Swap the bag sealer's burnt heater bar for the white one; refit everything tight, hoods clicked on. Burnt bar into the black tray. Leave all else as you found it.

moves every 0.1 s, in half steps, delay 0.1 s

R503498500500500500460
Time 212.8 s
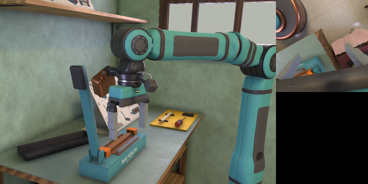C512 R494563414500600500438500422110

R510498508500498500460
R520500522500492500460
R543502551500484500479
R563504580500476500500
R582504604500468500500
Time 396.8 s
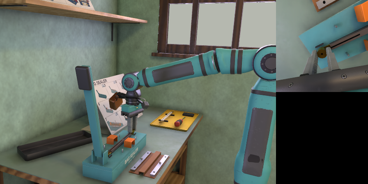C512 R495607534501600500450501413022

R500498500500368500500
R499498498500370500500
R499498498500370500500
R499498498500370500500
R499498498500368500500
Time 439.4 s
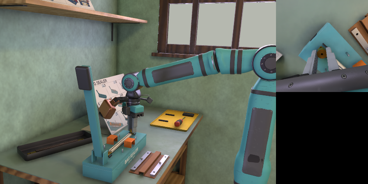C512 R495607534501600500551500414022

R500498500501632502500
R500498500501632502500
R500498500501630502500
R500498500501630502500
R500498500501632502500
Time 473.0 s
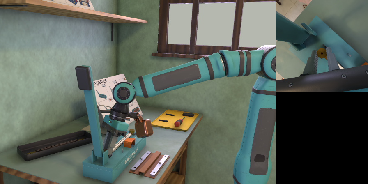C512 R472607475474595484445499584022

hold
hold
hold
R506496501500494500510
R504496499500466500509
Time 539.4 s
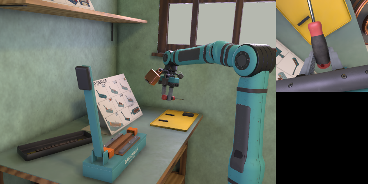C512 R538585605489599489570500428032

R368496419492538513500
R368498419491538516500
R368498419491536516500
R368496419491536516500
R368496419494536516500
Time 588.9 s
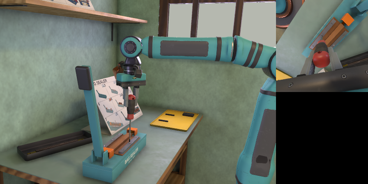C512 R493568501500600500415500447031

R503502500500636500500
R503502500500636500500
R504502499500636500500
R503502498500638500500
R503502498500638500500
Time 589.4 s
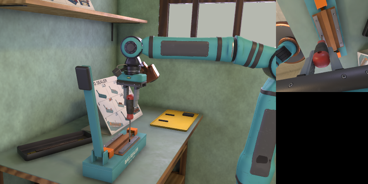C512 R493568501500600500416500555031

R502502499500636500500
R502502499500630500500
R502492499500588500500
R503482500500532500500
R503480500500462500500
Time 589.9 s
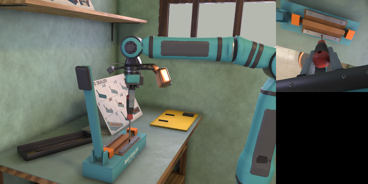C512 R493568501500600501488499599031

R503484500500410500500
R501494502500378500500
R500496503502368499500
R498498501502368499500
R500498500502368499500
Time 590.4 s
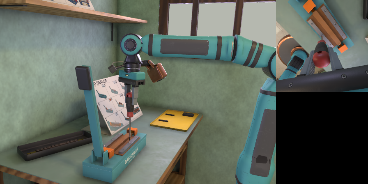C512 R493566502500600500426500567031

R500498500500368500500
R502498499500366500500
R500496500498366501500
R500496497500366500500
R499496498498368501500
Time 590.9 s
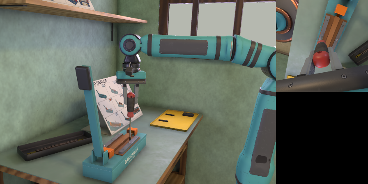C512 R493566501501600500404501472031

R500498497500368500500
R500498497498366501500
R503498498500366500500
R503498498498366501500
R503498498500368500500
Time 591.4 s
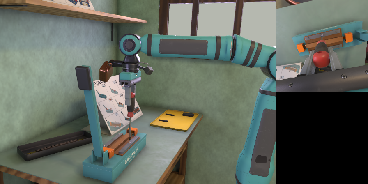C512 R492566501501600501464501407031

R503498498498368501500
R503498498500366500500
R503498498499366498500
R503498498499366498500
R504498499499368498500
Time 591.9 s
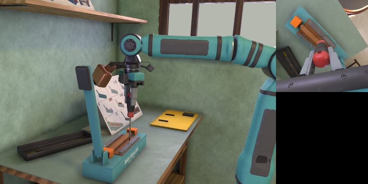C512 R493566500500600501569501428031

R504496499499368498500
R506496498499370498500
R504506499500402500500
R503516500500450500500
R503518500500520500500
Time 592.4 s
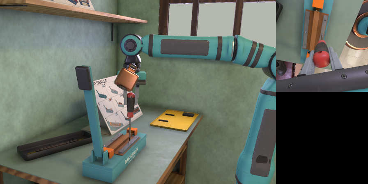C512 R493567500500600500599500510031

R500510500500580500500
R500502500500620500500
R500502500500634500500
R500502500500636500500
R500502500501636502500
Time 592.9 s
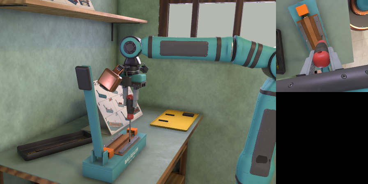C512 R493568501500600500584500446031

R500502500501638502500
R501502502501638502500
R501502502501638502500
R501502502501636502500
R501502502500636500500
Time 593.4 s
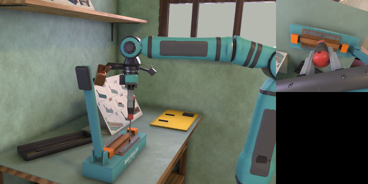C512 R492568501500600500497500400031

R503502500500636500500
R503502500501638502500
R503502500503638500500
R503502500502638499500
R503502500500638500500
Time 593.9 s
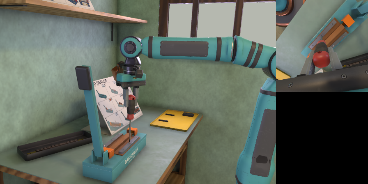C512 R493568501500600500412500452031

R504502499500638500500
R504502499501636502500
R504502499500636500500
R503502500500636500500
R503502500500638500500
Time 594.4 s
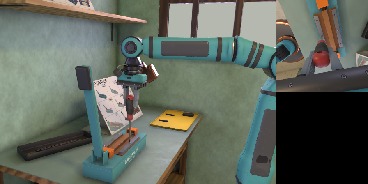C512 R493568501500600500414499551031

R503502498500638500500
R503502498500636500500
R503502498500604500500
R502502499500560500500
hold
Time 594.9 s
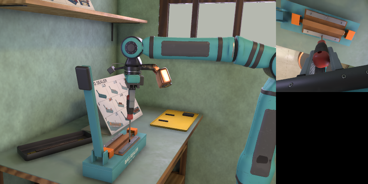C512 R494568501500600500491500600031

hold
hold
R503490500502492499500
R503482500502478499500
R501480502502442499500
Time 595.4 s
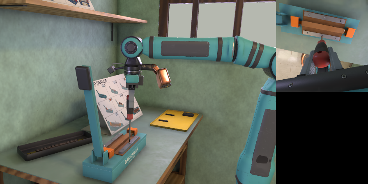C512 R493568501500600500493500600031

R501486502500404500500
R501494502499378498500
R500496500500368500500
R500498500500366500500
R500498500500366500500
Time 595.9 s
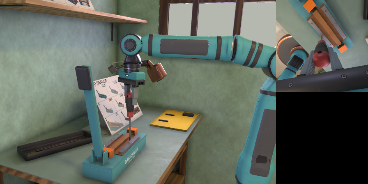C512 R493566501501600500425500566031

R500498500500368500500
R500498500501368502500
R499496498501366502500
R500496497501366502500
R500496497500366500500
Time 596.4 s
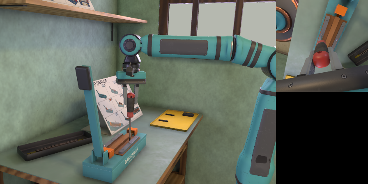C512 R493566501501600500402501480031

R502498499500368500500
R502498499500366500500
R503498498500366500500
R502498496499366498500
R503498498499368498500
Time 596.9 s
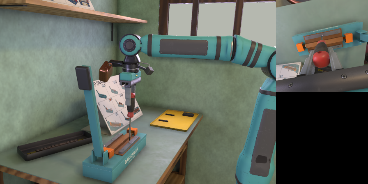C512 R492566501500600501476501403031

R503498498499368498500
R503498498498368501500
R503496498497366500500
R504498499499366498500
R504498499499366498500
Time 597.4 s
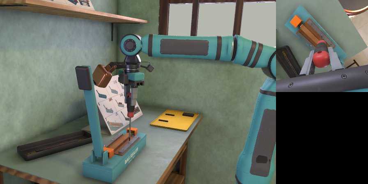C512 R493566500500600501570501429031

R504498499500366500500
R504498499499372498500
R504506499499408498500
R504516499499458498500
R502516499500528500500
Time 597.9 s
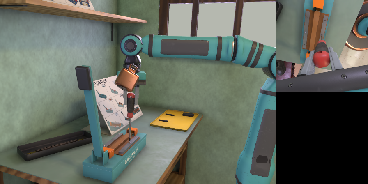C512 R493566500500600500600500507031

R500508500501584502500
R500502500500620500500
R498502501500634500500
R500502500501638502500
R500502500503638500500
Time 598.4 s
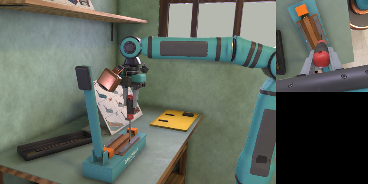C512 R493568501500600500583499445031

R501502502503638500500
R501502502501636502500
R501502502501636502500
R503502500503636500500
R501502502502638499500
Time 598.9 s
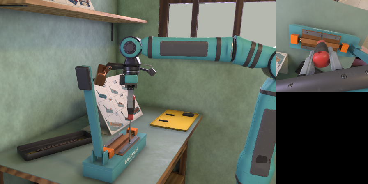C512 R492568501500600500495500400031

R504502502502638499500
R504502502500638500500
R504502502500636500500
R503502500502636499500
R503502500502636499500
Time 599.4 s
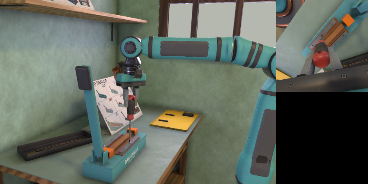C512 R493568501499600500416499445031

R504502499502638499500
R504502499500638500500
R504502499500638500500
R504502499500638500500
R503502498500636500500
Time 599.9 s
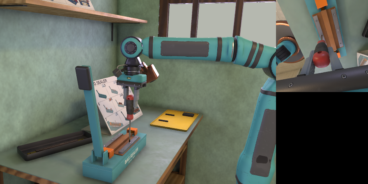C512 R493568501500600501410499544031

R503502498500636500500
R502502499500634500500
R502494499500594500500
R503482500500540500500
R501480502500468500500
